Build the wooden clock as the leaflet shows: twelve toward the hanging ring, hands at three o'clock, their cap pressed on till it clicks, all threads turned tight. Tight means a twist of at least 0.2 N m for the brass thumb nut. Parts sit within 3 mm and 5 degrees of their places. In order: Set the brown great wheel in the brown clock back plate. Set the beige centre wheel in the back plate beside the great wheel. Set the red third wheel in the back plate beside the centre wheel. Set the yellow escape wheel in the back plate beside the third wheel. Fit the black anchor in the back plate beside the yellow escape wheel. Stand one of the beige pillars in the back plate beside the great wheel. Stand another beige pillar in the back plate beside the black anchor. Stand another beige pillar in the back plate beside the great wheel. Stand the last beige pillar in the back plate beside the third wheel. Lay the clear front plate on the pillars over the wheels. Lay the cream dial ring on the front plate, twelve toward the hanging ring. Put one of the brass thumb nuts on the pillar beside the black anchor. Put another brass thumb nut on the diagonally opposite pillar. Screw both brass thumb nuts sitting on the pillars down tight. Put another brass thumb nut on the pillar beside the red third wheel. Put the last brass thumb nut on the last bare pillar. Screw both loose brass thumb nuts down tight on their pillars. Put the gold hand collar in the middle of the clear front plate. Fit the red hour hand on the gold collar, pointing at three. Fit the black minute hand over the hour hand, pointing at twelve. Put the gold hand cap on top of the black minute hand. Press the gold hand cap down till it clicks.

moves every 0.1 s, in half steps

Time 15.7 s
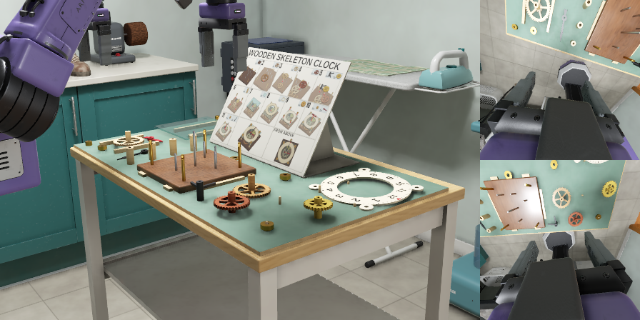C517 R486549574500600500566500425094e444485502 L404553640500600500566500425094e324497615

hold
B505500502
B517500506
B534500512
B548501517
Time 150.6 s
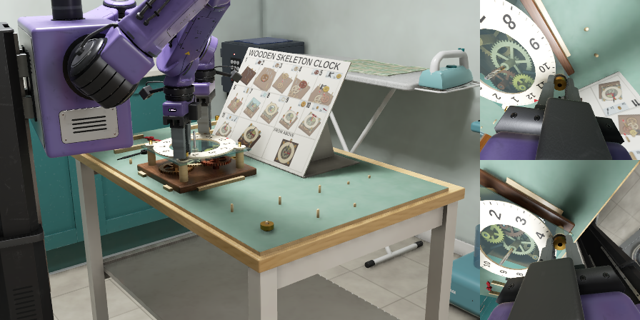C517 R460601590499600500475500403024e490493532 L471601646500600500513500599024e410528702

R500500500500500500515 L500500500500500500515
hold
hold
hold
R500500500500476500500 L500500500500480500500
R502500500500428498500e526530489 L500500498500440500500
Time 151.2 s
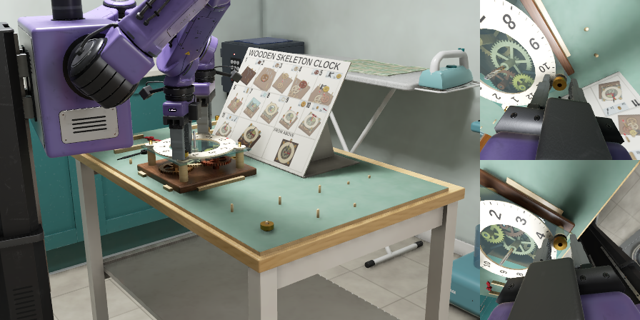C517 R460601590499600500477500403039e490493532 L471601646500600500512500599039e410528702

R502500500500382498500 L500500498500400500500
R502500500502350500500e552566475 L500500500500372500500
R502500500500336500500e552570475 L500500500500358500500e502472493
R500500500500330500500 L500498500500354500500
R500500500500330500500e543572481 L500498500500352500500
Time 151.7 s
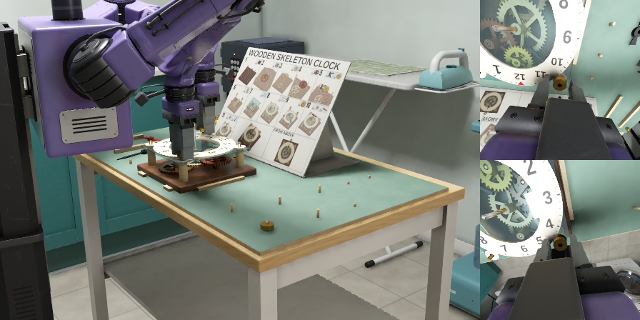C517 R461601590500600500561500421039e498504528 L471601646500600500440500580039e411523700

R500500500500330500500 L498500500500352500500
R500500500500330500500e535572481 L500500500500352500500e505468488
R502502500502330500500 L500500500500352500500
R500502500500328500500e526570488 L500500500500352500500
R500500500500328500500 L500498500500354500500
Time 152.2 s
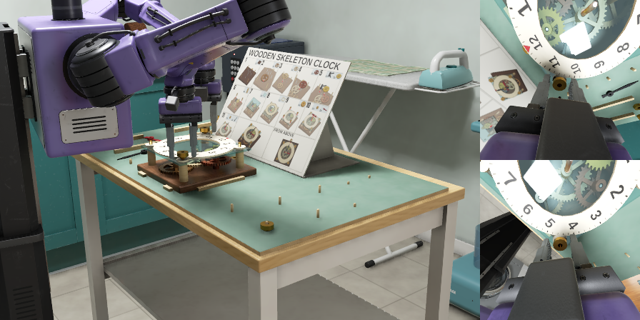C517 R461601590500600500598500520039e504517525 L470601646500600500400500496039e412516698

R500500500500328500500e520566489 L500500500500352500500e506462482
R500500500502330500500 L500500500500354500500
R500500500502330500500e514564488 L500500500500352500500
R500500500502330500500e512562489 L500500500500352500500
R500500500500328498500e511566493 L500498500500352500500
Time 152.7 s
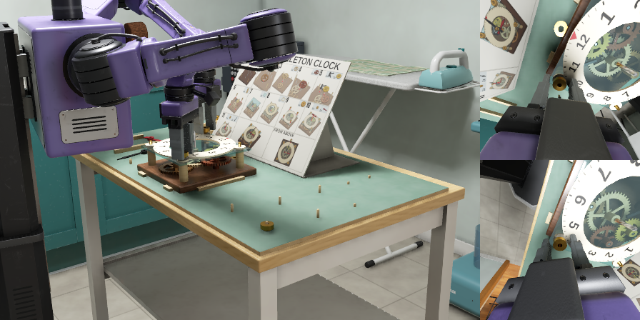C517 R461601590500600500525500597039e508529523 L471601646500600500446500416039e413508694

R500500500500328498500 L500498500500352500500
R500500500500328498500e505562495 L500498500500352500500e508452465
R500500500500330500500 L500500500500352500500
R500500500500340500500e501558496 L500500500500370500500
R500500500500364500500 L500500500500404500500
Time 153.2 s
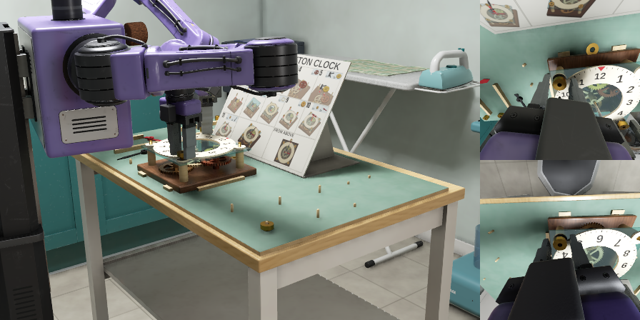C517 R461601590500600500424500565039e509540522 L470601646500600500538500408039e415499687

R500500500500398500461 L500500500500442500461
R500500500500438500500
R500500500 L500500500500488498500
hold
R500500500500518500494e500502500 L500500500500516500494
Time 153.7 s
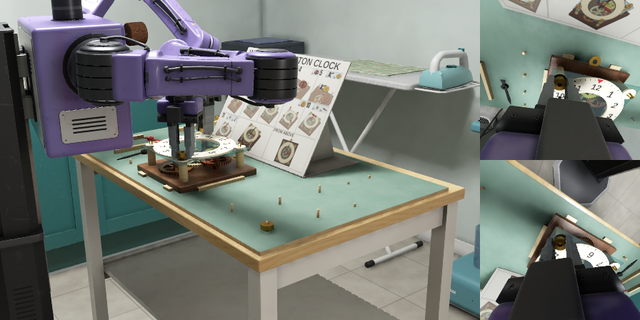C517 R461601590500600500403500525024e508544522 L471601646500600500561500421024e415496684

R500500500500564500500 L500500500500556500500e495524524
R500500500500612500500 L500500500500594500500
R500500500500644500500e500450502 L500500500500620500500e490548542
R500500500500658500500 L500500500500630500500
R500500500500662500500e497446505 L500500500500634500500
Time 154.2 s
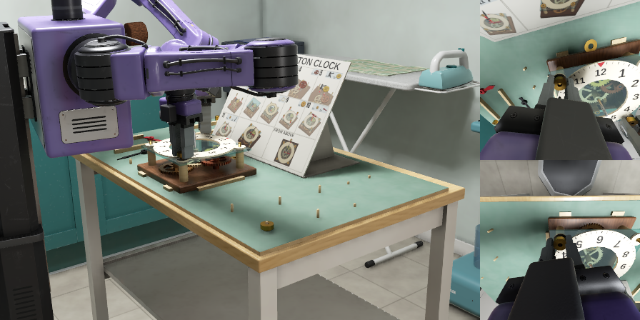C517 R461601590500600500437500578024e509538522 L471601646500600500511500401024e414502689

R500500500500662500500 L500500500500636500500e492548535
R498500500500662500500 L500500500500636500500
R498500500500664500500e492442508 L500500500500636500500e493548529
R498500500500664500500 L500500500500636500500
R499500502500664500500e488444509 L500500500500636500500
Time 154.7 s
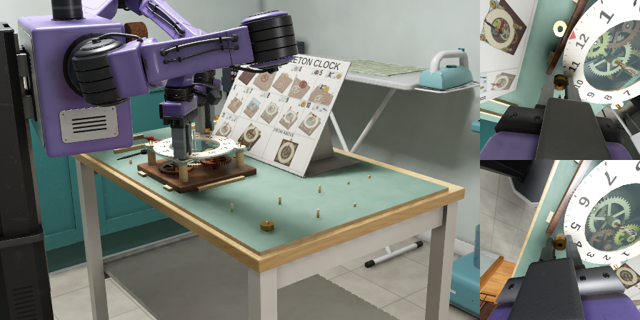C517 R461601590500600500538500593024e507527523 L471601646500600500430500429024e412511695

R499500502500664500500 L500500498500636500500
R499500502500664500500e484444510 L500500498500636500500e496538517
R499500502500664500500 L500500498500636500500
R500500502500664500500e479442513 L500500498500636500500e497538515
R500500502500664500500 L500500498500636500500
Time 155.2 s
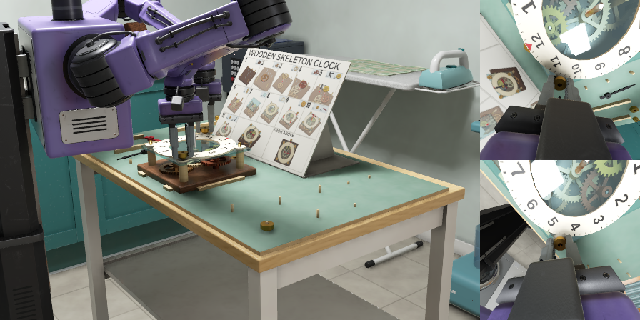C517 R461601590500600500598500522024e504516525 L471601646500600500400500501024e411517698

R500500502500664500500e473440515 L498500499500636502500
R500500502500664500500 L498500499500636502500
R500500502500664500500e465438519 L498500499500636502500e497532511
R500500502500664500500e462436520 L498500499500636502500
R500500502500664500500 L498500499500638500500
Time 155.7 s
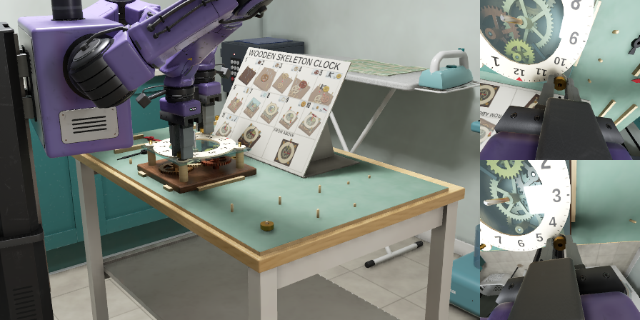C517 R460601590500600500558500418024e498504528 L471601646500600500445500583024e411524700

R500500502500664500500e450434524 L498500499500638500500
R502500501500642500500 L498500500500620500500
R502500501500598500500 L498500500500582502500
hold
hold
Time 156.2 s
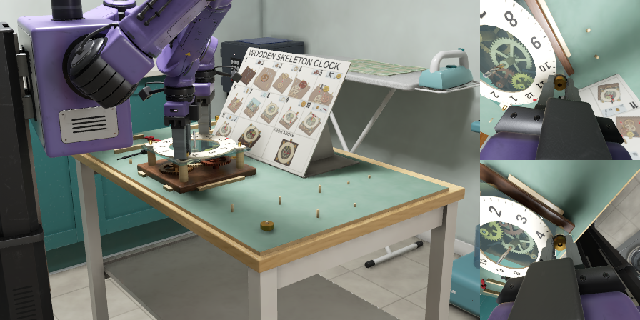C517 R460601590499600500478500402024e490494532 L471601646500600500511500599024e410527701

hold
hold
hold
R502500500500498498515 L498500500500500500515
hold
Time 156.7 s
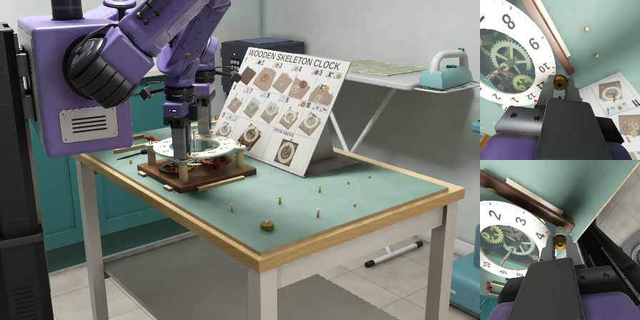C517 R461601590500600500475500403033e490493532 L471601646500600500514500599038e410527702

R500500500
L500500498
R498500500500478500500e513514495 L500500498500478500500
R500500500500434500500 L500500498500432500500
R500500500500388500500e544554479 L500500500500388500500e503482495
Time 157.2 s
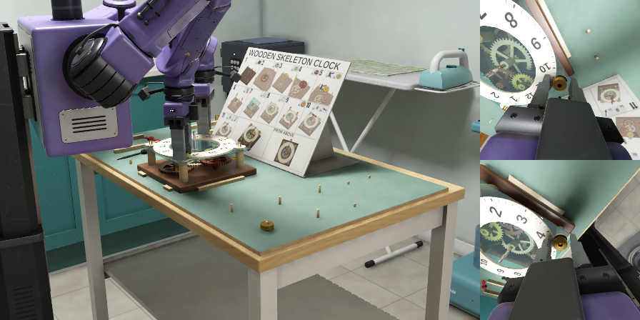C517 R461601590500600500480500402039e491494532 L470601646500600500509500600039e410527701

R500500500500356500500 L502500500500356500500
R500500500500342500500e552570475 L502500500500342500500
R500500500500338500500 L502498500500338500500
R500500500500338500500e542570479 L500498500500336500500e505466488
R500502500500338500500 L500500500500336500500
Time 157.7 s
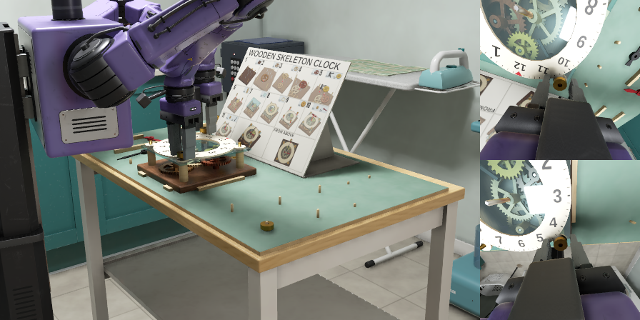C517 R461601590500600500574500433039e500506528 L471601646500600500419500559039e411521700

R500502500500336500500e535570481 L500500500500336500500
R500500500500336500500 L500500500500336500500
R500500500500336500500e525566486 L500500500500336500500e504460483
R500500500500336500500 L500500500500336500500
R500500500500336500500e519564487 L498500500500336500500e505458480
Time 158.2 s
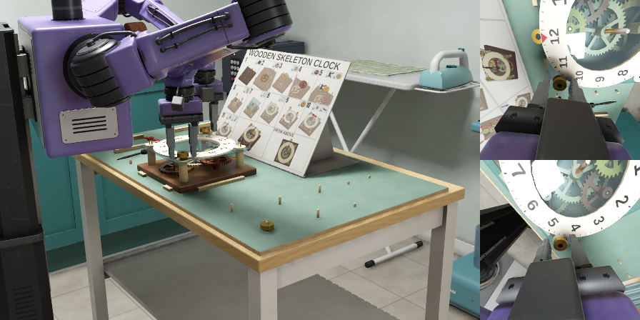C517 R461601590500600500594500533039e505519525 L471601646500600500410500457039e412513696

R500500500502336500500 L498500500500336500500
R500500500502336500500e516564488 L498500500500336500500e507452471
R500500498502336500500 L500500500500336500500
R500500498500336498500e510562491 L500498500500336500500e507448463
R500500500500336498500 L500498500500336500500
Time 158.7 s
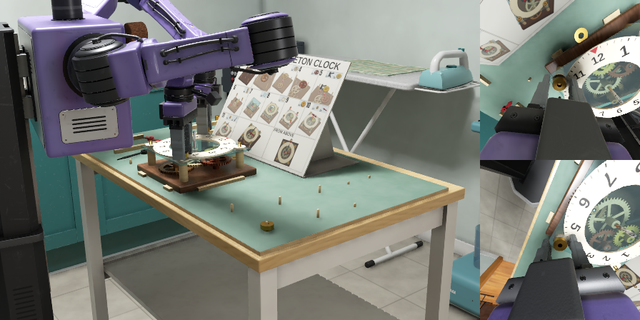C517 R461601590500600500516500599039e508530523 L470601646500600500495500400039e414504691

R500500500500354498500 L500498500500354500500e509452461
R500500500500394500500 L500500500500392500500
R500500500500436500461 L500500500500434500461
hold
hold
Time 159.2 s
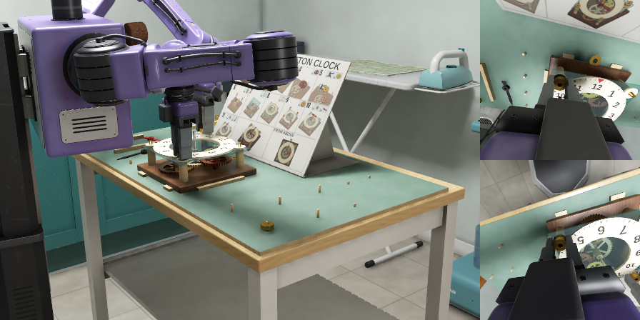C517 R461601590500600500450500587024e508536522 L470601646500600500560501420024e415497685

R500500502500496500500
R500500500500520500494e500500500 L500500500500522500494
R500500500500568500500 L500500500500568500500
R500500500500614500500e497466503 L500500500498614500500e491544537
R500500500500646500500 L500500500498646500500
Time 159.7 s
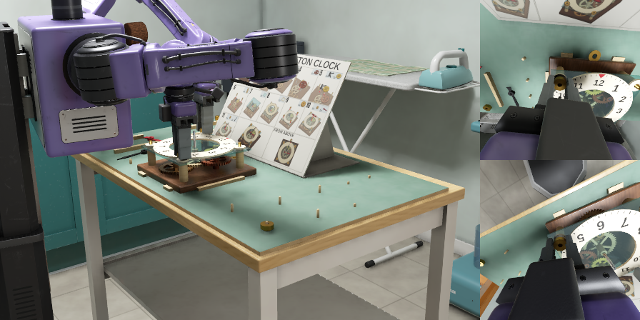C517 R461601590500600500471500596024e508534522 L470601646500600501539501408024e415499687

R500500500500660500500e493448506 L500500500498660500500e487562546
R500500500500664500500 L500500498500664500500
R500500500500666500500e490444509 L500500498500666500500e489558538
R500500500500666500500 L500500498498666500500
R500500500500668500500e484442510 L500500498498666500500
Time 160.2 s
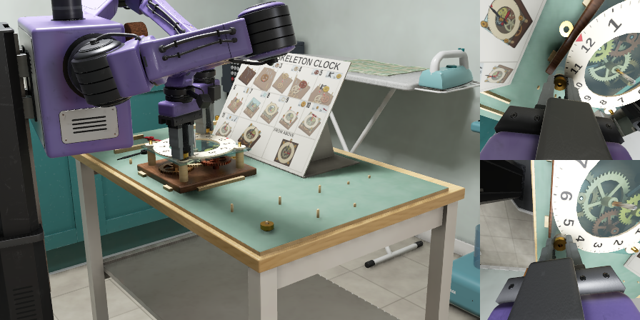C517 R461601590500600500561500579024e506524524 L470601646500600501448500415024e413510694

R500500500500668500500 L500500498498666500500
R500500500500668500500e481442513 L500500498498668500500e493548522
R500500500500666500500 L500500498500668500500
R500500500500666500500e475440514 L500500498500668500500e495546520
R500500500500666500500 L500500498500666500500
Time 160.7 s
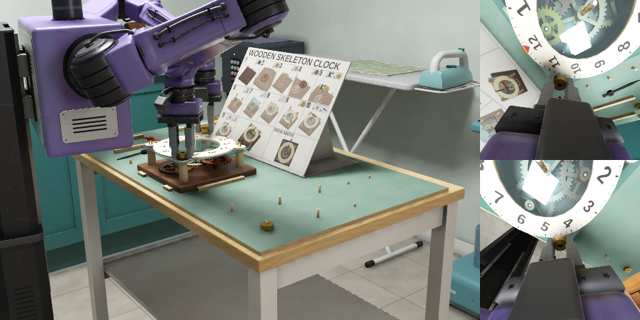C517 R461601590500600500596500472024e502512526 L471601646500600500402500518024e411518699

R500500500500668500500e465436519 L500500498500666500500e495542514
R500502500500668500500 L500500498500666500500
R500502500500668500500e456436521 L500500498500668500500e497538511
R500502500500666500500 L500500498500668502500
R500500500500644500500e456444521 L500500498500646502500
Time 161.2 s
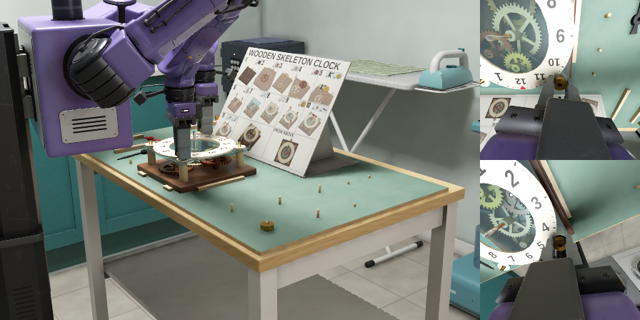C517 R461601590500600500519500402024e495499530 L471601646500600500470500595024e411525701

R500500500500598500500 L498500499500600500500
R500500500500554500500
hold
hold
hold
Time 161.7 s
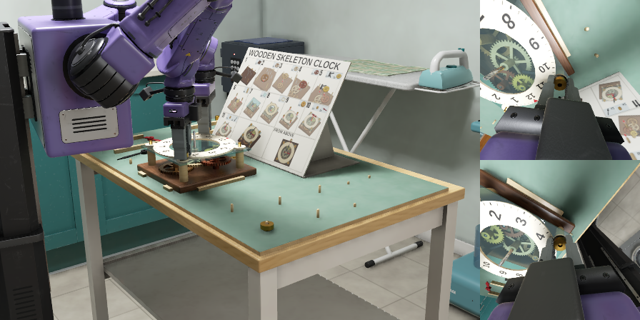C517 R461601590500600500476500403024e491494532 L471601646500600500513500599024e410528702

hold
R500500500500500500515 L498500499500500500515
hold
L500500500
hold
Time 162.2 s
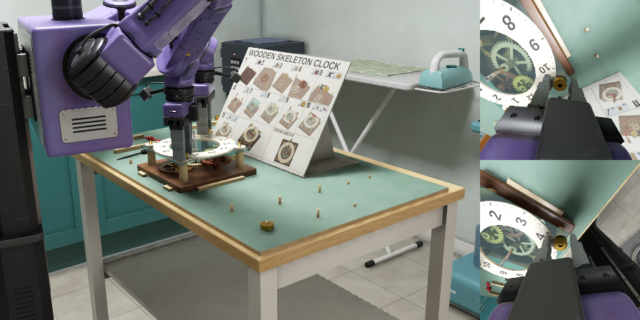C517 R461601590500600500476500403039e491494532 L470601646500600500514500599039e410528702

R500500500500478500500 L502500500500478500500
R500500500500432500500e524530490 L500500500500432500500e501492498
R498500500500388500500e539550482 L500500500500386500500
R500500500500356500500 L500500500500356500500
R500500500500342500500e546568478 L500500498500342500500
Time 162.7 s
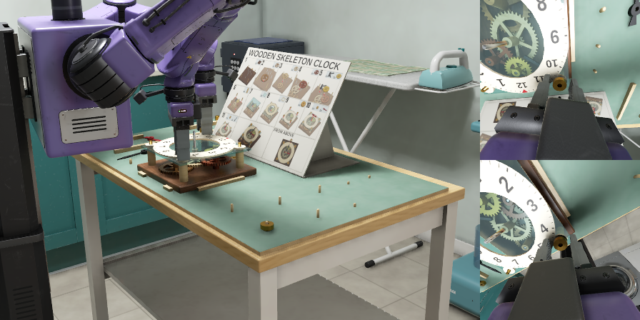C517 R460601590500600500519500402039e495500530 L470602646500600500470500595039e411526701

R500500500500338500500 L500500500500338500500
R500500500500336500500e541570482 L500500500500336500500e505466488
R500500500502336500500 L500500500500336500500
R500500500502336500500e531568484 L500500500500336500500
R502500500502336500500e527566485 L500500500500336500500
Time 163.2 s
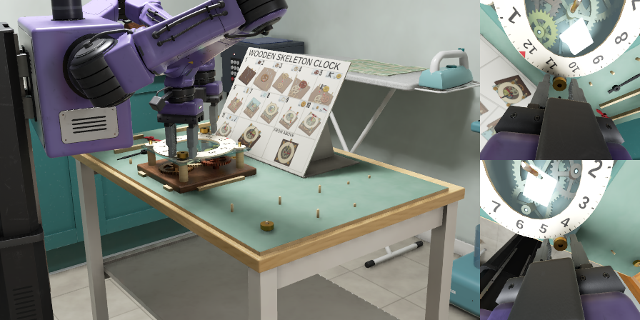C517 R461601590500600500595501470039e502512526 L470602646500600500402500520039e412519699

R500500500500336498500e526566488 L500498500500336500500e506460482
R500500500500336498500 L500498500500336500500
R500502500500336498500e518562489 L500498500500336500500e505458480
R500500500500338500500 L500500500500336500500
R500500500500336500500e514562490 L500500500500336500500
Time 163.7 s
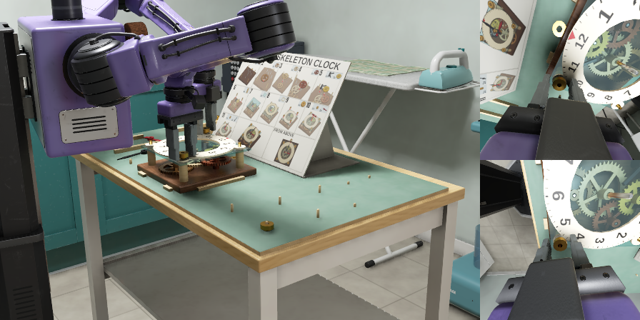C517 R461601590500600500564500577039e507524524 L470601646500600500444500417039e413510695

R500500500500336500500 L500500500500336500500
R500502500500336500500e510562491 L500500500500336500500e508448465
R500500500500336500500 L500498500500336500500
R500500500502356500500e506554492 L500498500500354500500e506454464
R500500500502394500500 L500498500500392500500
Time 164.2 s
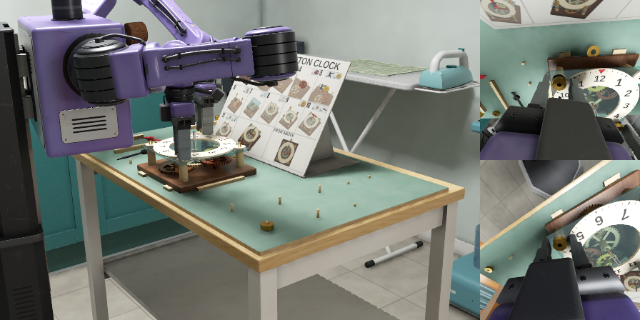C517 R461601590500600500467500594039e508534522 L471601646500600500544500410039e415500688

R500500498502436500461 L500500500500436500461
R500500500 L500500500500470500500
R500500500500488500500 L500500500
hold
R500500500500520500494 L500500500500520498494
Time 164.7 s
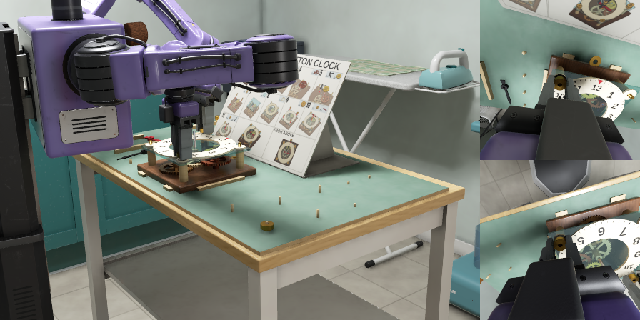C517 R461601590500600500449500586024e508537522 L470601646499600500561501420024e415498685

R500500500500566500500e499478502 L500500500500566500500
R500500500500614500500e498462507 L500500500500614500500e491542537
R500500500500646500500 L500500500500646500500
R500500500500660500500e492446510 L500500500500660500500e488560544
R500500500500664500500 L500500500500666500500
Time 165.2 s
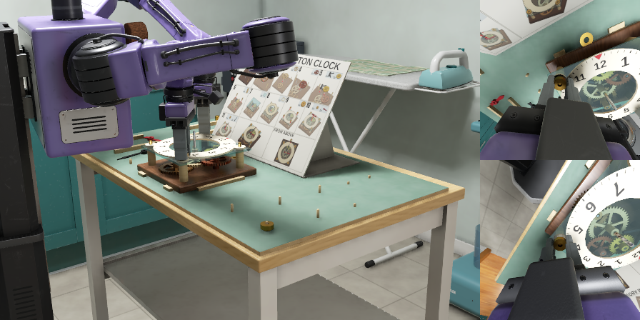C517 R461602590500600500522500598024e508531522 L470601646500600501489500401024e414504691

R500500500500666500500e488444511 L500500500498666500500
R500500500500666500500 L500500500498666500500
R500500500500668500500e484442512 L500500498498666500500e493552529
R500500502500668502500 L500500498500668500500
R500500502500668502500e481442513 L500500498500668500500e493550522
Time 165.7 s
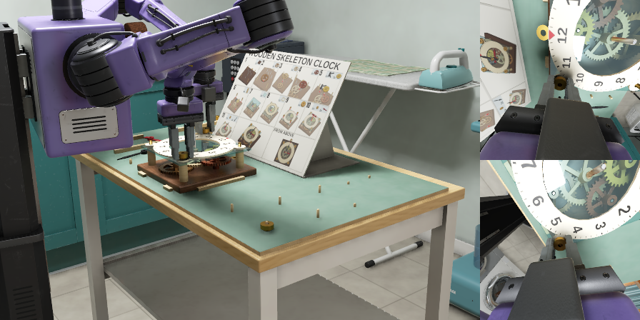C517 R461602590500600500593500536024e505519524 L471601646500600500411500454024e412514697

R500500502500666502500e477440514 L500500498500668500500
R500500502500666500500e475440514 L500500498500666500500
R500500502500666500500 L500500498500666502500
R500500502500668500500e465436519 L500500498500666502500
R500500502500668500500 L498500499500666502500
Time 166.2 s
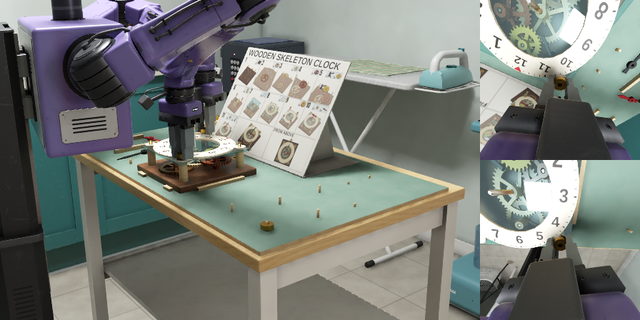C517 R461602590500600500567500426024e500507527 L471602646500600500425500566024e411522700

R500500502500668500500e458436521 L498500499500668502500e497538511
R500500502500666500500 L498502499500668502500
R500500502500644500500e456444521 L498502499500646502500
R500500500500600500500 L498500499500600500500
hold
